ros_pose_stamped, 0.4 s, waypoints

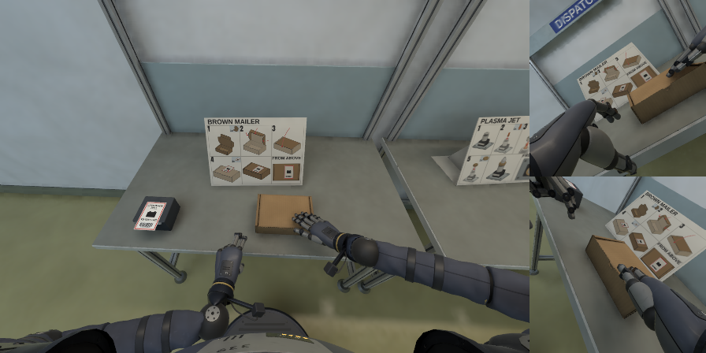R 397 -166 853, 9 14 -99, 82 55 15, 29, tips 55 104 74, 27 144 96, 5 152 104, -17 144 97, -39 120 88. L 350 76 882, 53 -13 -84, -84 2 -54, 74, tips 16 -3 127, 23 -91 125, 6 -94 125, -10 -40 67, -21 -39 60. Base. Head 0 50. Camera 127 -1 1542, 64 0 -77, 0 -100 0
right_pose: {position: {x: 0.3966, y: -0.1659, z: 0.8534}, orientation: {x: 0.467, y: 0.880, z: 0.083, w: 0.004}}
right_gripper: {position: 0.0287}
right_thumb: {thumb_x: 0.0552, thumb_y: 0.1041, thumb_z: 0.0743}
right_index: {index_x: 0.0267, index_y: 0.1438, index_z: 0.0964}
right_middle: {middle_x: 0.0048, middle_y: 0.1520, middle_z: 0.1037}
right_ring: {ring_x: -0.0175, ring_y: 0.1443, ring_z: 0.0972}
right_little: {little_x: -0.0394, little_y: 0.1205, little_z: 0.0883}
left_pose: {position: {x: 0.3503, y: 0.0758, z: 0.8816}, orientation: {x: -0.657, y: 0.698, z: -0.239, w: 0.156}}
left_gripper: {position: 0.0744}
left_thumb: {thumb_x: 0.0155, thumb_y: -0.0032, thumb_z: 0.1268}
left_index: {index_x: 0.0234, index_y: -0.0911, index_z: 0.1255}
left_middle: {middle_x: 0.0062, middle_y: -0.0941, middle_z: 0.1253}
left_ring: {ring_x: -0.0098, ring_y: -0.0397, ring_z: 0.0667}
left_little: {little_x: -0.0213, little_y: -0.0389, little_z: 0.0598}
base: {forward: 0.0000, left: 0.0000, turn_left: 0.000}
head: {pan: 0.001, tilt: 0.873}

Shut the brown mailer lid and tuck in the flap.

right_pose: {position: {x: 0.3953, y: -0.1661, z: 0.8806}, orientation: {x: 0.468, y: 0.881, z: 0.073, w: -0.002}}
right_gripper: {position: 0.0247}
right_thumb: {thumb_x: 0.0553, thumb_y: 0.1042, thumb_z: 0.0744}
right_index: {index_x: 0.0266, index_y: 0.1431, index_z: 0.0972}
right_middle: {middle_x: 0.0044, middle_y: 0.1467, middle_z: 0.1094}
right_ring: {ring_x: -0.0175, ring_y: 0.1436, ring_z: 0.0980}
right_little: {little_x: -0.0395, little_y: 0.1231, little_z: 0.0847}
left_pose: {position: {x: 0.3932, y: 0.1564, z: 0.9053}, orientation: {x: -0.556, y: 0.730, z: -0.341, w: 0.207}}
left_gripper: {position: 0.0460}
left_thumb: {thumb_x: 0.0153, thumb_y: -0.0154, thumb_z: 0.1246}
left_index: {index_x: 0.0234, index_y: -0.0733, index_z: 0.1257}
left_middle: {middle_x: 0.0062, middle_y: -0.0742, middle_z: 0.1254}
left_ring: {ring_x: -0.0100, ring_y: -0.0397, ring_z: 0.0669}
left_little: {little_x: -0.0213, little_y: -0.0389, little_z: 0.0596}
